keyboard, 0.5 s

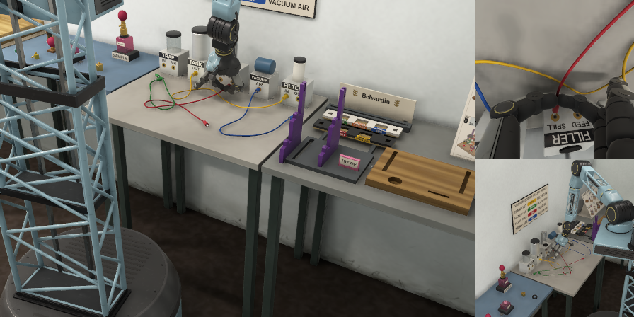R -23 798 1801, 3 93 36, -88 -15 46, 0, tips 0 -7 158, 30 103 173, 0 13 160, -30 91 177. Camera 830, 1 52 86, 100 -3 0

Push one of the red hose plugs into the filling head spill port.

> d4 r2 w6 k3 q3 j1 index 0 1 0 ring 0 1 1
